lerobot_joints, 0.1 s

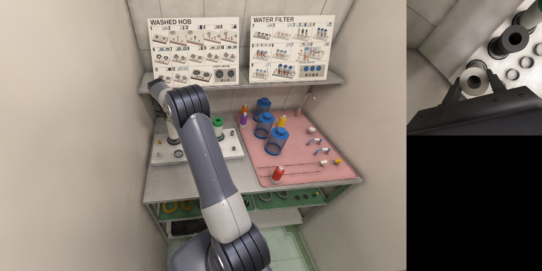R joints -2 54 49 -12 68 53, 696 -20 185, 17 -19 -97, -74 -67 0, 57. Torso joints 509. Base. Camera 16 119 738, 64 -30 -70, -43 -90 0
{"j1.pos": -2.2, "j2.pos": 53.6, "j3.pos": 49.0, "j4.pos": -12.4, "j5.pos": 68.1, "j6.pos": 53.5, "grip.pos": 52, "t1.pos": 509.0, "forward.pos": 0.0, "left.pos": 0.0, "turn_left.pos": 0.0}

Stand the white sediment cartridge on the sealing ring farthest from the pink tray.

{"j1.pos": -2.2, "j2.pos": 54.3, "j3.pos": 49.9, "j4.pos": -12.6, "j5.pos": 66.6, "j6.pos": 53.9, "grip.pos": 43, "t1.pos": 509.0, "forward.pos": 0.0, "left.pos": 0.0, "turn_left.pos": 0.0}
